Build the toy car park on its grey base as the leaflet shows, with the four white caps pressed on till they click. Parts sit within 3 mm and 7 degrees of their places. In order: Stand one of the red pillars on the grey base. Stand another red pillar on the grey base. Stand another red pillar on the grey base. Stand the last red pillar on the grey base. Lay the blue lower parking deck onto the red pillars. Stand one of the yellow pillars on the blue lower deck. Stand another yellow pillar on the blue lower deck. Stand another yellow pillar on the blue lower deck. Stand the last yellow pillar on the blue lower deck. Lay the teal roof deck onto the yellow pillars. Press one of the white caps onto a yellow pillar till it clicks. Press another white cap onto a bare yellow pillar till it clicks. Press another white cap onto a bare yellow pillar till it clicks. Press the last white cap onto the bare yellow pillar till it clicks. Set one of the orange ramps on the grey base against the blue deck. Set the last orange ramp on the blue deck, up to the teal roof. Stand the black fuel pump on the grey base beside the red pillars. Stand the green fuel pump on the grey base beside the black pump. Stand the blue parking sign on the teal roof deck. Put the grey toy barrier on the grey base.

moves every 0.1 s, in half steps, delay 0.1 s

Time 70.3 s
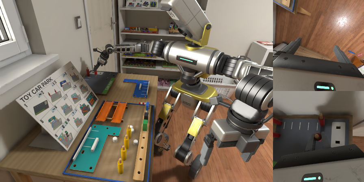C531 R415639555440579492487500599020e519596574 L561599320499600500599501512110e621560357

hold
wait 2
R500504500
R501508498
R501510498
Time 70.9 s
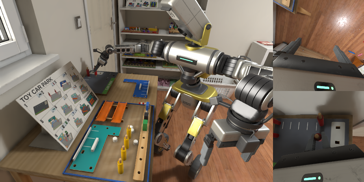C531 R415640555440579492487500599020e519597574 L561599320499600500599501512110e621560357

R503510499
R502512501
R500512500
R500512500
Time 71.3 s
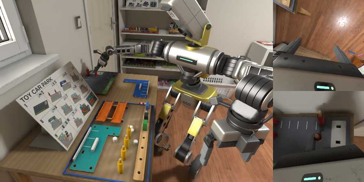C531 R415642555440579492487500599020e519597574 L561599320499600500599501512110e621560357

R500512500
R500510500
hold
hold
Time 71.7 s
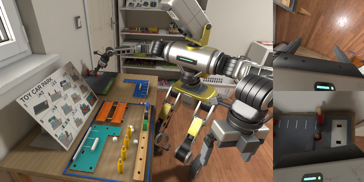C531 R415644555440579492487500599020e519597574 L561599320499600500599501512110e621560357

R500502500
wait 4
R500500500
hold
hold
hold
R500500500500500500512
hold
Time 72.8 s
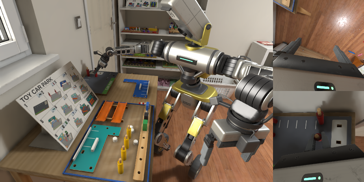C531 R415644555440579492487500599032e519597574 L561599320499600500599501512110e621560357

hold
hold
R500494500
R500478500
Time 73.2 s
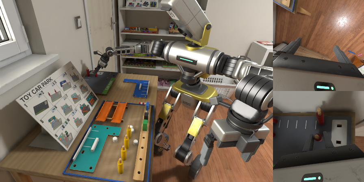C531 R415643555440579492487500599032e519597574 L561599320499600500599501512110e621560357

R504464500500496500500
R515458501499488502500
R530462504499480502500
R538470504501472503500e537504507
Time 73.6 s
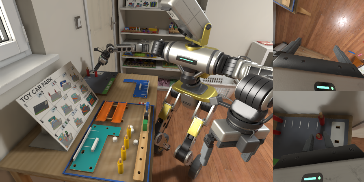C531 R419636555440579487479500598032e523595575 L561599320499600500599501512110e621560357

R542482501501464503500e538512504
R545490500498456504500e533516501
R547496501496448503500e527514500
R547500501499442502500e519514498
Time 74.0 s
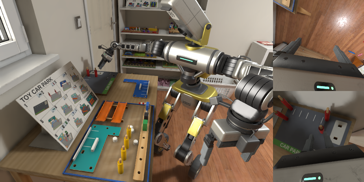C531 R428633555445577468450500587032e530598576 L561599320499600500599501512110e621560357

R547500499498442504500e506514496
R547502499496442503500e500512496
R545504500497446501500e493508496
R538504499499452502500
